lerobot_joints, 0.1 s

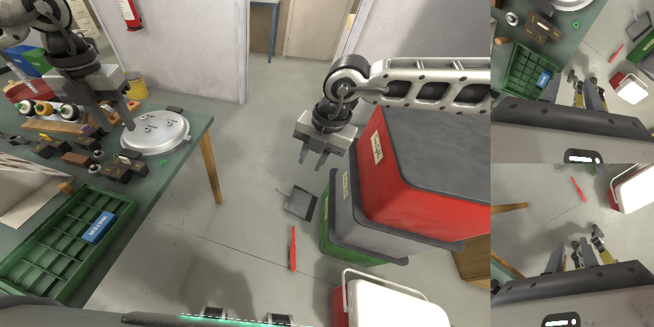R joints 96 38 -102 106 -88 81 -83, 421 -136 172, 0 0 -100, -49 -87 0, 31. L joints 100 65 -90 105 -84 98 -133, 420 317 261, 0 0 -100, 12 -99 0, 42. Torso joints 471. Base. Camera 115 5 519, 64 5 -77, 8 -100 0
{"right_j1.pos": 95.8, "right_j2.pos": 38.2, "right_j3.pos": -101.9, "right_j4.pos": 106.5, "right_j5.pos": -87.8, "right_j6.pos": 80.8, "right_j7.pos": -83.0, "right_grip.pos": 28, "left_j1.pos": 100.0, "left_j2.pos": 65.5, "left_j3.pos": -90.2, "left_j4.pos": 104.9, "left_j5.pos": -83.7, "left_j6.pos": 97.8, "left_j7.pos": -133.0, "left_grip.pos": 38, "t1.pos": 471.1, "forward.pos": 0.0, "left.pos": 0.0, "turn_left.pos": 0.0}

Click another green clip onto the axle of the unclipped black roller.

{"right_j1.pos": 95.8, "right_j2.pos": 38.1, "right_j3.pos": -101.9, "right_j4.pos": 106.4, "right_j5.pos": -87.8, "right_j6.pos": 80.8, "right_j7.pos": -82.9, "right_grip.pos": 28, "left_j1.pos": 100.0, "left_j2.pos": 65.6, "left_j3.pos": -90.2, "left_j4.pos": 104.9, "left_j5.pos": -83.7, "left_j6.pos": 97.7, "left_j7.pos": -133.2, "left_grip.pos": 38, "t1.pos": 471.1, "forward.pos": 11.3, "left.pos": 0.0, "turn_left.pos": 2.8}
